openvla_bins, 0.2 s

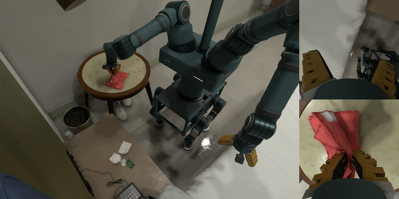R -258 -200 1308, -3 64 77, -96 -22 15, 5. L 335 206 715, -2 64 77, -72 -54 43, 87. Camera 1455, 2 -64 -77

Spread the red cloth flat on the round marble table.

95 118 132 128 128 128 18 128 128 128 128 128 128 254
